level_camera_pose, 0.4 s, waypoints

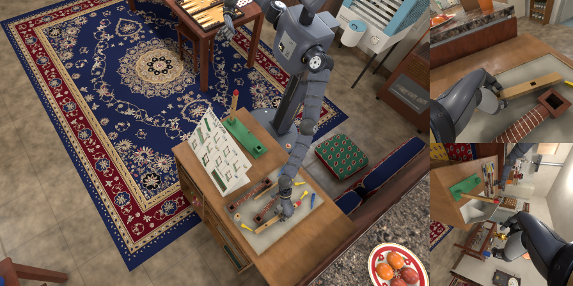R 74 1069 1290, -64 57 -52, 63 0 -78, 30, tips 15 16 124, 15 78 125, 6 43 74, -10 40 66, -21 39 60. L 402 1474 389, -31 93 -22, -58 0 81, 7, tips 14 -30 124, 15 -61 125, 7 -44 68, -10 -40 60, -21 -40 55. Base. Camera 1499, 4 87 50, 100 -4 0
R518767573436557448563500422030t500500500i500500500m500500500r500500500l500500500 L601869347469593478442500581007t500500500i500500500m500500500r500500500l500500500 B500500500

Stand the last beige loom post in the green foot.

R518767573436557448563500422031t499499500 L601867347469593478442500581000t504475490i505526489m500500496r500499497l500499497
